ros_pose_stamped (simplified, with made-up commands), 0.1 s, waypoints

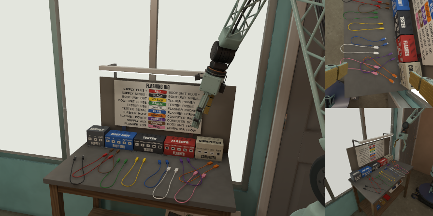R 396 -586 309, 21 -12 -97, -22 -97 8, 176. Camera 386 554 694, 16 -94 -28, -98 -18 4
pose: {position: {x: 0.3955, y: -0.5855, z: 0.3085}, orientation: {x: 0.987, y: -0.104, z: 0.111, w: 0.051}}
gripper: {position: 0.1759}

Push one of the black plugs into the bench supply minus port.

pose: {position: {x: 0.4474, y: -0.5757, z: 0.3105}, orientation: {x: 0.974, y: -0.148, z: 0.160, w: 0.064}}
gripper: {position: 0.1760}
